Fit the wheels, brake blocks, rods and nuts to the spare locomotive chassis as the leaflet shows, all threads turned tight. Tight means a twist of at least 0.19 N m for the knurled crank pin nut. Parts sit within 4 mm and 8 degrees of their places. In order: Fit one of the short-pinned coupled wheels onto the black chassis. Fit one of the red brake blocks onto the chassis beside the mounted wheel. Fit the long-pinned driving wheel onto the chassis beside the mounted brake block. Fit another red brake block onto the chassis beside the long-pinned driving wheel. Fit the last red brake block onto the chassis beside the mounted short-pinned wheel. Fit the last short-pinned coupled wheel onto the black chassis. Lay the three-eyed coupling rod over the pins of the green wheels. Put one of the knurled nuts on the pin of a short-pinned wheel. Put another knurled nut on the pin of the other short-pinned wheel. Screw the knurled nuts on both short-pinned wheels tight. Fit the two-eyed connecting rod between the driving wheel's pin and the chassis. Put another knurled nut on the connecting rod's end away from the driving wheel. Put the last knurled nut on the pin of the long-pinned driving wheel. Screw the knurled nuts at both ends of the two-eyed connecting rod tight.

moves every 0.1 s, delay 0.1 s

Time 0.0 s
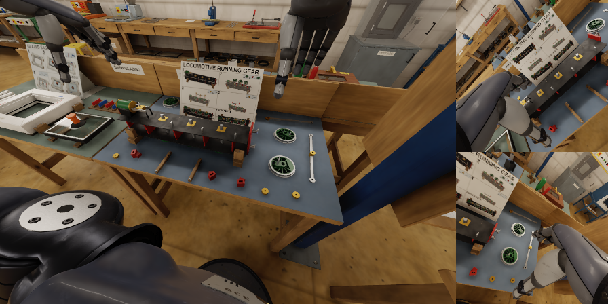C548 R524533328500600500545500589096t515488623i521606624m504606625r487607622l472604602e582500266 L419535349500600500455500411096t515512623i521394624m504394625r487393622l472396602e370532274

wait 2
Li501500500r500511501l500502501
Li502500500m501500500r500542494l502524507
Li502500500m502500500r502563467l506554496
Lr503550448l507560468
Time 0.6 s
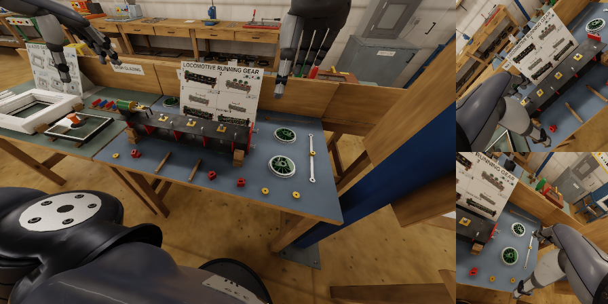C548 R524533328500600500545500589096t515488623i521606624m504606625r487607622l472604602e582500266 L419535349500600500455500411096t515512623i523395624m505394625r487424620l473412608e370532274

Ll505537455
Ll501510466
Ll500500486
Lr500499495l500499494
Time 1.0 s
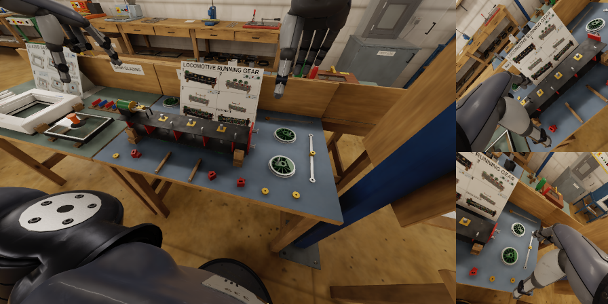C548 R524533328500600500545500589096t515488623i521606624m504606625r487607622l472604602e582500266 L419535349500600500455500411096t515512623i523394624m506394625r490461571l478462564e370532274

hold
Ri501500500r500489501l500498501 Lr500500498
Ri502500500m501500500r500458494l502476507 Lr500500499
Ri502500500m502500500r502437467l506446496
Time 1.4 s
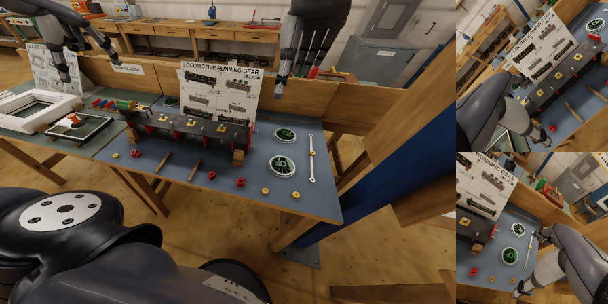C548 R524533328500600500545500589096t515488623i522605624m504606625r487599622l472602604e582500266 L419535349500600500455500411096t515512623i523394624m506394625r490460567l479461560e370532274

Rm502500500r503451448l507440468
Rl505463455
Rl501490466
Rl500500486
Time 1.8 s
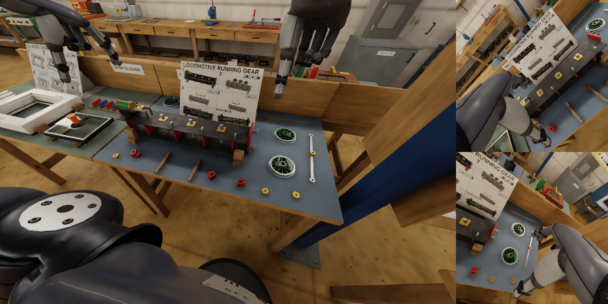C548 R524533328500600500545500589096t515488623i523606624m506606625r490540572l479538570e582500266 L419535349500600500455500411096t515512623i523394624m506394625r490460566l479461560e370532274

Rr500500495l500501494
hold
R499501499500500502500
R496503498499499505500
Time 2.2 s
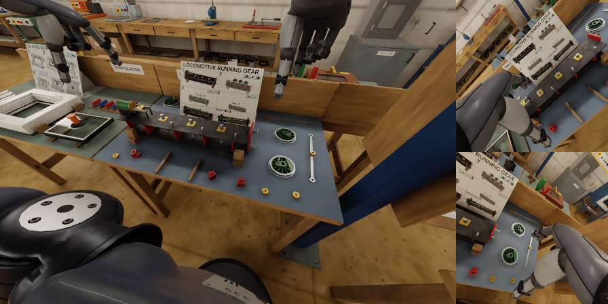C548 R524533328500600500545500589096t515488623i523606624m506606625r490540567l479539560e582500266 L419535349500600500455500411096t515512623i523394624m506394625r490460566l479461560e370532274

R494504497498499508500e505502499
R491505496497499510500e506501497
R488506493496499513500e508502497
R486506491495499517500e511505497
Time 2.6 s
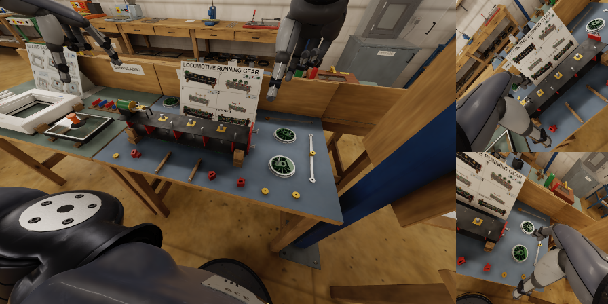C548 R520535327486599496543509590096t515488623i523606624m506606625r490540566l479539560e584501265 L419535349500600500455500411096t515512623i523394624m506394625r490460566l479461560e370532274

R484504490494499520500e514506496
R481502488492500523500e515507496
R479499486491501527500e516508495
R478495485490503530500e518510494
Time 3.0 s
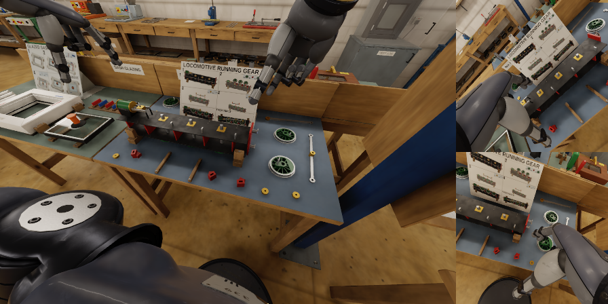C548 R511536321456589486536532588096t515488623i523606624m506606625r490540566l479539560e590503264 L419535349500600500455500411096t515512623i523394624m506394625r490460566l479461560e370532274

R478489483488504532500e519511493
R479482483486505534500e520512493
R482474485483508536500e521513492
R486467487481510539500e522514490
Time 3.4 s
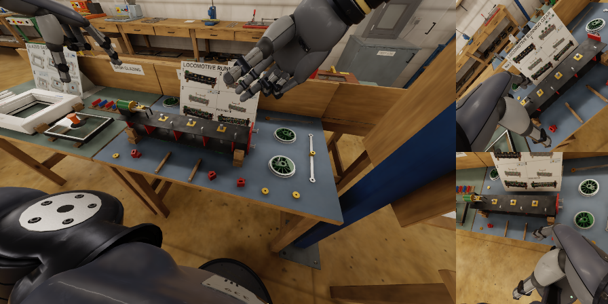C548 R499527313414546477515566574096t515488623i523606624m506606625r490540566l479539560e600509260 L419535349500600500455500411096t515512623i523394624m506394625r490460566l479461560e370532274

R493461491479511541500e522516488
R502456496476512542500e522517487
R511453503474514542500e522518487
R522453510471516543500e522518485
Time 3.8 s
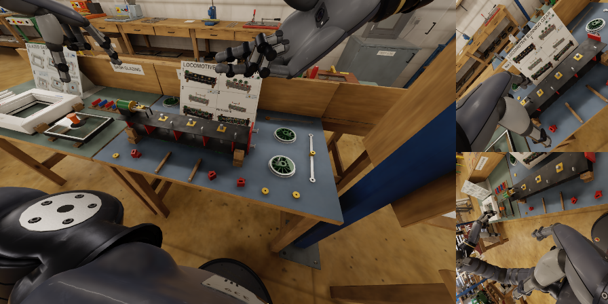C548 R497508311402488488483585550096t515488623i523606624m506606625r490540566l479539560e607514256 L419535349500600500455500411096t515512623i523394624m506394625r490460566l479461560e370532274

R533457517469517544500e522519483
R544465523467518544500e521521482
R552474528464517543500e519520482
R552483529463515542500e514516485
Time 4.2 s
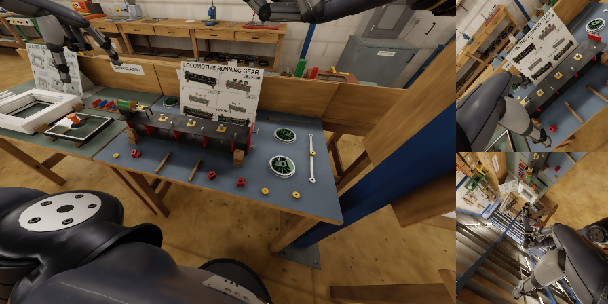C548 R514489322432434532437575520096t515488623i523606624m506606625r490540566l479539560e617522248 L419535349500600500455500411096t515512623i523394624m506394625r490460566l479461560e370532274

R542490526462512540500
R530495523461507538500
R526501521462506536500
R532508520463508535500e503502495
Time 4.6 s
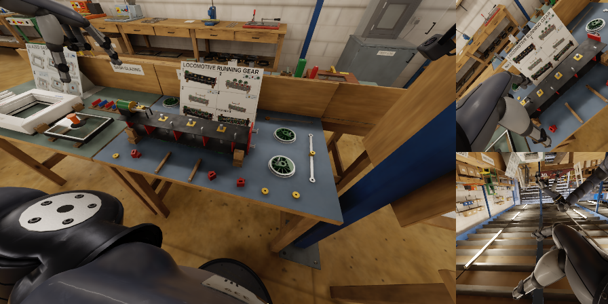C548 R535486336485447584403525498096t515488623i523606624m506606625r490540566l479539560e621525243 L419535349500600500455500411096t515512623i523394624m506394625r490460566l479461560e370532274

R541515517464511535500
R547524512464512534500
R552530505464514532500e508506482
R560535497465518529500e510509477
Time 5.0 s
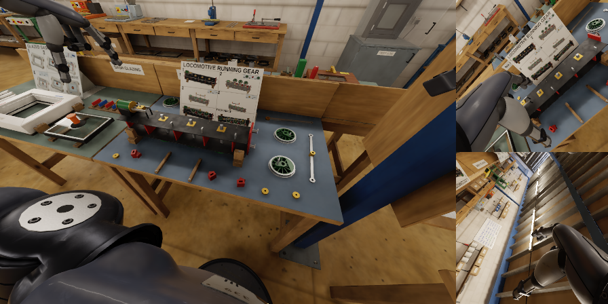C548 R553496342514493599403481513096t515488623i523606624m506606625r490540566l479539560e623527239 L419535349500600500455500411096t515512623i523394624m506394625r490460566l479461560e370532274

R567541487467521526500e512511469
R568544477468521524500e512513466
R562544467469519522500e510514465
R551543460471516520500
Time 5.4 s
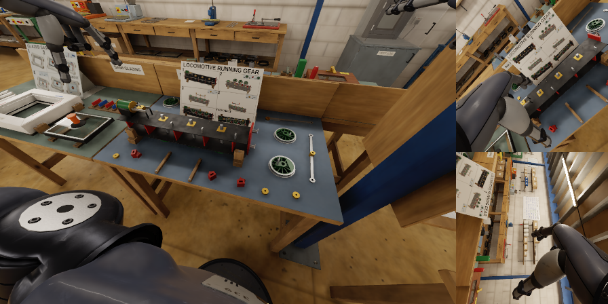C548 R583516335533550580425463554096t515488623i523606624m506606625r490540566l479539560e628532227 L419535349500600500455500411096t515512623i523394624m506394625r490460566l479461560e370532274

R539540456472514519500
R530537454473512517500
R522532453476509516500
R516527453478507515500
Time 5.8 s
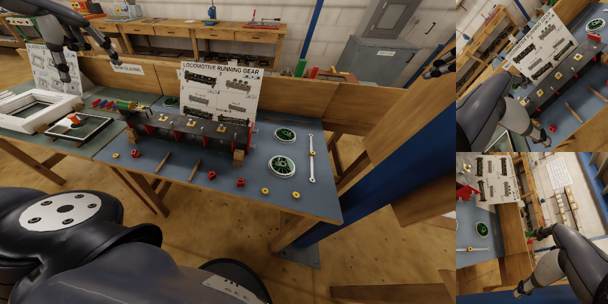C548 R600537311525588542450475583096t515488623i523606624m506606625r490540566l479539560e630539209 L419535349500600500455500411096t515512623i523394624m506394625r490460566l479461560e370532274

R511523455480506513500
R507518459482504511500
R503514464484502510500
R502511469487502508500
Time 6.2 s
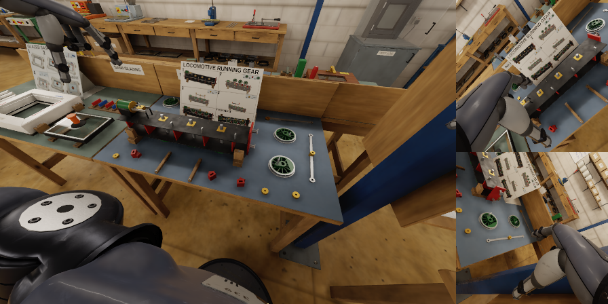C548 R603546291509598515458490590096t515488623i523606624m506606625r490540566l479539560e630543199 L419535349500600500455500411096t515512623i523394624m506394625r490460566l479461560e370532274

R501508473489501507500 L500500500
R500506478491501506500
R500504485494501504500
R500502491497500502500
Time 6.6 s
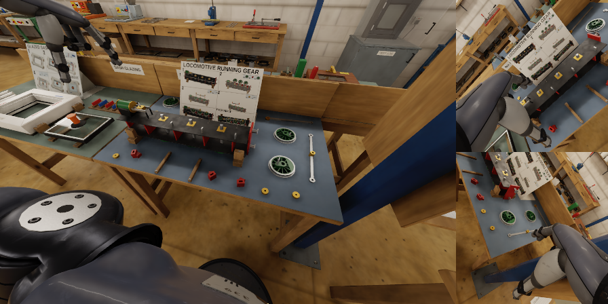C548 R603549281501600502461498592096t515488623i523606624m506606625r490540566l479539560e629545196 L419535349500600500455500411096t515512623i523394624m506394625r490460566l479461560e370532274

R500501496
R500500499499500500500
hold
R500500501
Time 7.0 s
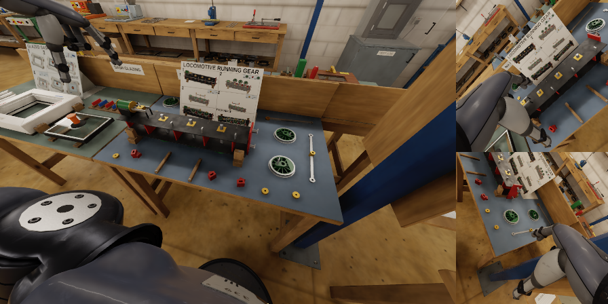C548 R603549279500600500460500592096t515488623i523606624m506606625r490540566l479539560e629545194 L419535349500600500455500411096t515512623i523394624m506394625r490460566l479461560e370532274

hold
hold
R493502514500497500500
R486505531500495500500
R480508546500493500500
